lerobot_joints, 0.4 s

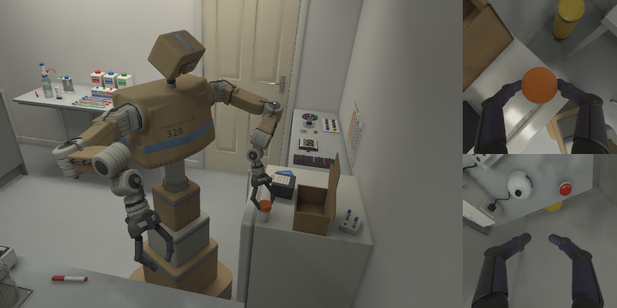R joints 94 60 -75 75 -80 -11 12, 534 -487 298, 50 0 -87, 0 100 -1, 29, tips 0 -23 146, 0 23 146. L joints 80 23 -102 98 -60 -33 -128, 454 139 89, 40 -11 -91, -27 -96 0, 50, tips 0 33 145, 0 -33 146. Torso joints 620. Base. Camera 1064 -837 991, -56 67 -49, 75 66 4
{"right_j1.pos": 94.3, "right_j2.pos": 59.8, "right_j3.pos": -74.5, "right_j4.pos": 74.9, "right_j5.pos": -79.6, "right_j6.pos": -10.6, "right_j7.pos": 12.0, "right_grip.pos": 23, "right_thumb_x.pos": 0.0, "right_thumb_y.pos": -22.9, "right_thumb_z.pos": 145.8, "right_index_x.pos": 0.0, "right_index_y.pos": 22.6, "right_index_z.pos": 146.2, "left_j1.pos": 79.7, "left_j2.pos": 23.0, "left_j3.pos": -102.3, "left_j4.pos": 97.7, "left_j5.pos": -59.6, "left_j6.pos": -32.5, "left_j7.pos": -127.6, "left_grip.pos": 40, "left_thumb_x.pos": 0.0, "left_thumb_y.pos": 33.1, "left_thumb_z.pos": 145.5, "left_index_x.pos": 0.0, "left_index_y.pos": -33.5, "left_index_z.pos": 146.1, "t1.pos": 620.1, "forward.pos": 0.0, "left.pos": 0.0, "turn_left.pos": 0.0}

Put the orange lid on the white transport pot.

{"right_j1.pos": 96.2, "right_j2.pos": 61.4, "right_j3.pos": -80.3, "right_j4.pos": 83.8, "right_j5.pos": -75.8, "right_j6.pos": -8.4, "right_j7.pos": 17.2, "right_grip.pos": 57, "right_thumb_x.pos": 0.0, "right_thumb_y.pos": -44.5, "right_thumb_z.pos": 145.9, "right_index_x.pos": 0.0, "right_index_y.pos": 43.8, "right_index_z.pos": 146.2, "left_j1.pos": 79.6, "left_j2.pos": 23.0, "left_j3.pos": -102.3, "left_j4.pos": 97.5, "left_j5.pos": -59.5, "left_j6.pos": -32.5, "left_j7.pos": -127.8, "left_grip.pos": 44, "left_thumb_x.pos": 0.0, "left_thumb_y.pos": 36.7, "left_thumb_z.pos": 145.4, "left_index_x.pos": 0.0, "left_index_y.pos": -36.9, "left_index_z.pos": 146.2, "t1.pos": 621.2, "forward.pos": 0.0, "left.pos": 0.0, "turn_left.pos": 0.0}
